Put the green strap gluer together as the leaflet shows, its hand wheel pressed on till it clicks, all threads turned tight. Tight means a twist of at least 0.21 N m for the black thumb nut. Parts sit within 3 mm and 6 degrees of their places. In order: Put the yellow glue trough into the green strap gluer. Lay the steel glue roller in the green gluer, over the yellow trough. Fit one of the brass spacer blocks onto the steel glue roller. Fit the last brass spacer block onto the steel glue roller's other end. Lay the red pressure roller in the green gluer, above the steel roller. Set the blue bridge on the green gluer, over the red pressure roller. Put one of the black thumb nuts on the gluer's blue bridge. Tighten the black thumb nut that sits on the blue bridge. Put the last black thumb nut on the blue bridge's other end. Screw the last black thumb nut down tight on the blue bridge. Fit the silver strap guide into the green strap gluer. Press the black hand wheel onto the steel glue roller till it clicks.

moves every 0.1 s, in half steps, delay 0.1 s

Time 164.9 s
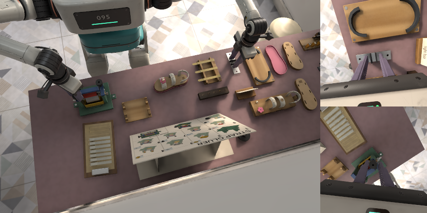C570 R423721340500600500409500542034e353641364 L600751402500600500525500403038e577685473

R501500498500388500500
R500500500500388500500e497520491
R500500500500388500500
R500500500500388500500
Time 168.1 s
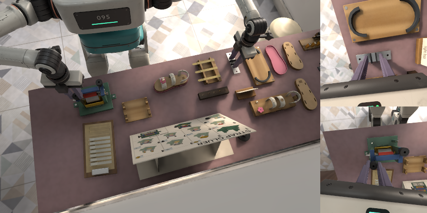C570 R423721340500600499600500492025e350659356 L600751402500600500525500403038e577685473

R498500501501618498500e497480510
R498500501501618498500
R498500501501618498500
R496500501499618498500e497482511
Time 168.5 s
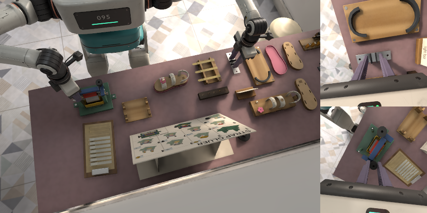C570 R423721340499600500555500417025e351655357 L600751402500600500525500403038e577685473

R495500503499618498500
R495500503499618498500e496478513
R494500505500614500500
R494500505500600500500
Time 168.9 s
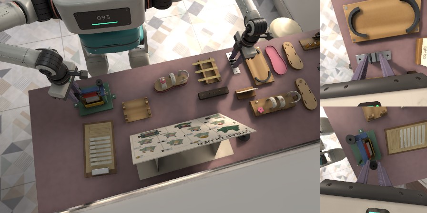C570 R423721339500600500459500409025e351650359 L600751401500600500525500403038e577685473

R496500507500588500500
R496500507500582500500e503480511
R496500507500580500500
R496500507500580500500
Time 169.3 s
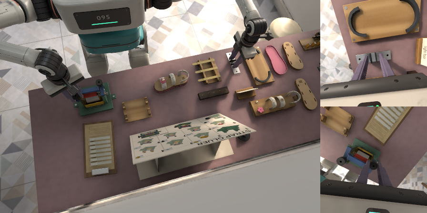C570 R423721339500600500411500454025e352646361 L600751401500600500525500403038e577685473

R498500508502580501500
R498500508502578501500
R498500508502578501500e505478512
R498500508502580499500
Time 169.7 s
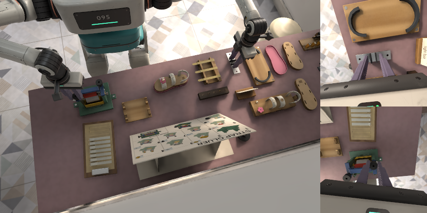C570 R423721339500600499400500506025e352644362 L600751401500600500525500403038e577685473

R500500508502580499500
R500500508502580499500
R500500508501580498500
R500500508501578498500e506478514
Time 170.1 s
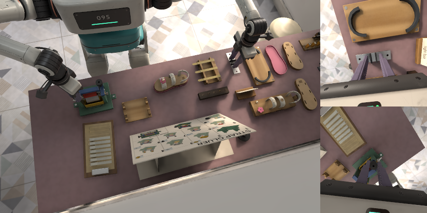C570 R423721339499600500427500568025e354639365 L600751401500600500525500403038e577685473

R502500507501578498500e507476517
R502498507501580498500
R502498507501574498500
R502498507501546498500
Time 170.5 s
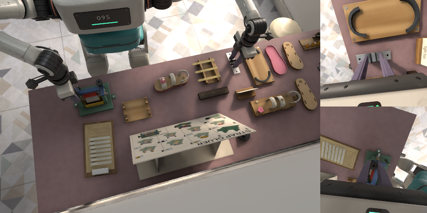C570 R423721339499600500479500598025e357634368 L600751401500600500525500403038e577685473

hold
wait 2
R499500502500500500500
hold
hold
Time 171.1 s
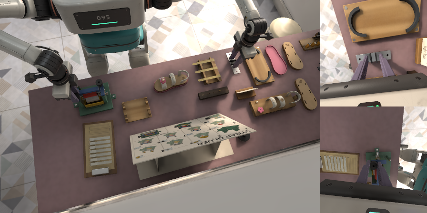C570 R423721339499600500492500600025e357634368 L600751402500600500525500403038e577685473

hold
R500500500500500500500
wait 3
R501500502501492498510
R501498504501480498509
R503498505501450498500
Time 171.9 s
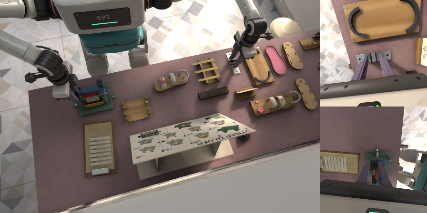C570 R423721339499600500490500600025e357634368 L600751402500600500525500403038e577685473

R503498505501420498500
R501498504501406498500
R500500500500404500500
R501500498500404500500e493520489
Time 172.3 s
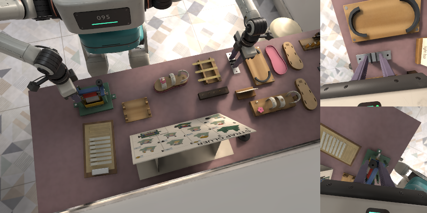C570 R423721340500600501435500576034e353640365 L600750402500600500525500403038e577685473

R502500501500404500500
R500500500500404500500
R500500500500410500500
R500500500500444500500
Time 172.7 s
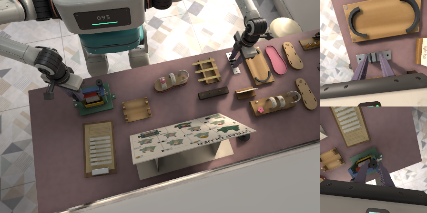C570 R423721340500600501402500521034e352643363 L600751402500600500525500403038e577685473

hold
R500500500
hold
R500500500500502500482
R500500500500506500500
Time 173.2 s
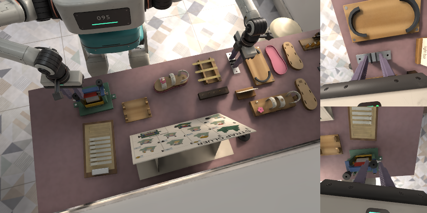C570 R423721340500600500400500497034e352645362 L600750402500600500525500403038e577685473

R500500500500514500500
R500500500500538500500e502486507
R500500500500560500500
R500500500500568500500
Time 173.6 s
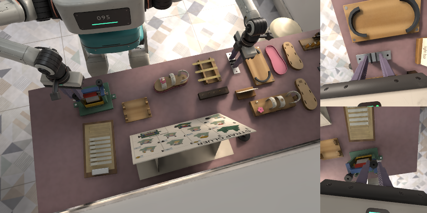C570 R423721340500600500402500517027e353643363 L600750402500600500525500403038e577685473

R498500499500566500500
R498500499500550500500
R498500501500534500500
R500500500500498500500
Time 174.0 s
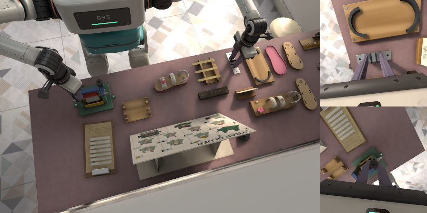C570 R423721340500600500415500553027e353641364 L600751402500600500525500403038e577685473

hold
hold
hold
hold
R500500500500520500500
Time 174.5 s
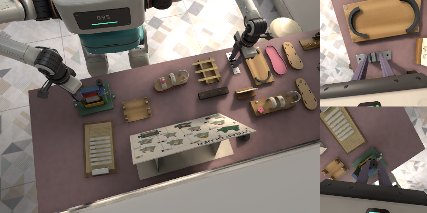C570 R423721340500600500415500553026e353641364 L600751402500600500525500403038e577685473

R500500500500542500500
R498500499500552500500
R498500501500552500500
R498500501500534500500
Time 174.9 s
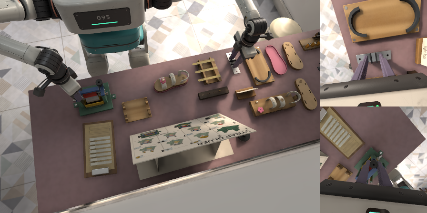C570 R424721340500600500429500570027e354640364 L600751402500600500525500403038e577685473

hold
hold
R498500501500504500510 L500500500500500500478
R498500501500504500507
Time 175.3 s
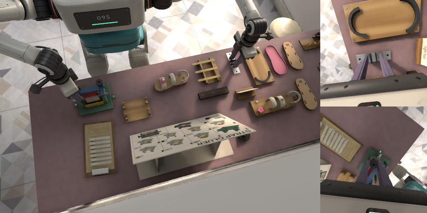C570 R424721340501600500440500580027e354639365 L600751402500600500525500403038e577685473

hold
hold
hold
hold
